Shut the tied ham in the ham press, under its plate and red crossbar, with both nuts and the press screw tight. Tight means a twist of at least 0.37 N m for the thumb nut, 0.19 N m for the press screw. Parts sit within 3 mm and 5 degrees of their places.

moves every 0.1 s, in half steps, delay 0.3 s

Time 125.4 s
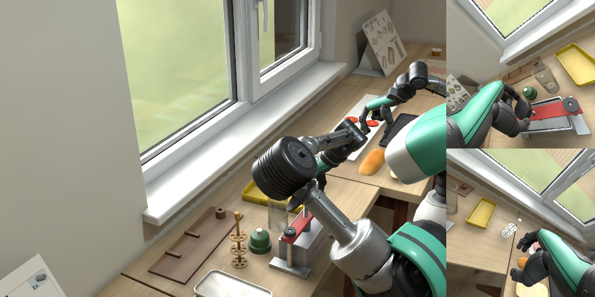C527 R609661590500600500431501572044t515518624i523576625m506577625r490540566l478539560e700652562 L547676528501600500596500473023t515478624i515427625m506455563r490457556l478458551e525611453

Lt504480495
L500500497500502500500
L502500499t502484497i501517496
L502498499t500495499i500506499
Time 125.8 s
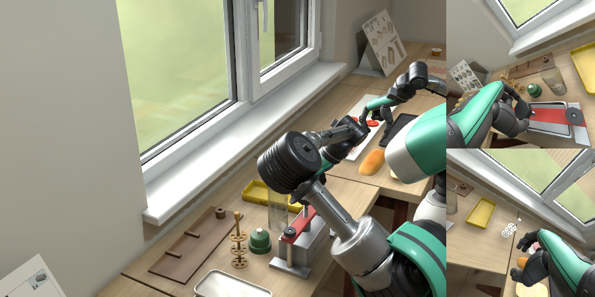C527 R609661590501600500431501572044t515518624i523576625m506577625r490540566l478539560e700652562 L547676529500600500600500497023t513479624i516427625m506455563r490457556l478458551e528611457

L507496502t499501500i500499500
L531496522500498500500t499501500
L559498541t500502500i501499500
L577500528t500503500i501503500e548492549
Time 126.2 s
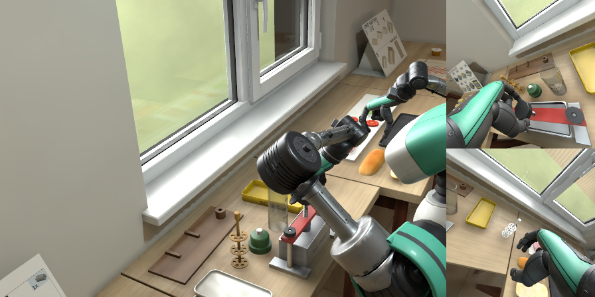C527 R609661591501600500431501572044t515518624i523576625m506577625r490540566l478539560e700652562 L547676529500600500600500496024t514479624i515426625m506455563r490457556l478458551e528611457

L579500497t500507500i500506500m500501502r500501501l500501501e539488526
L558498458t501512500i498500499m500501505r500501502e516484495
L527498438t501514501i499490500m500500506r500502506l500501504
L486498441m500500506r500501504l501501504
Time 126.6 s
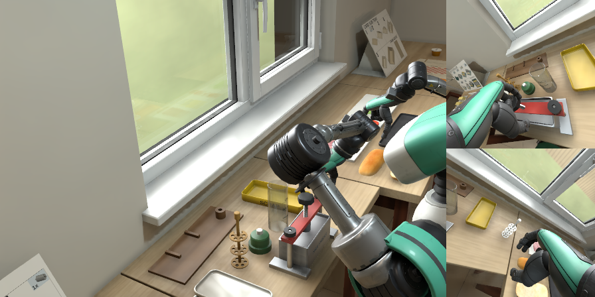C527 R608661591501600500431501572044t515518624i523576625m506577625r490540566l478539560e700652562 L555676534500600500600500497031t513481624i517415626m506455563r490457556l478458551e534610465

L458502456t501505500i500495500m500500506r500501503l501501506
L442502488t501501500m500501505r500502503
L440502519i500495499m500501504r500502503l500501504
L461500548i501495499r500501503l500500502
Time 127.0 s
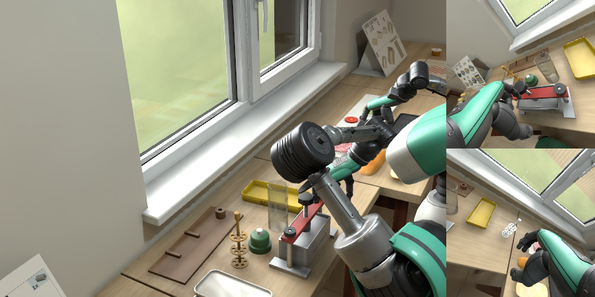C527 R609661590500600500431500572044t515518624i523576625m506577625r490540566l478539560e700652562 L561675523500600500600500497045t514495625i515415626m506455569r490459561l478460555e534607462

L490500564i502496500r500500502
L527500557e534502547
L555500534i502503501r500499501e539496541
L562500497i501506501r500499501e532490521
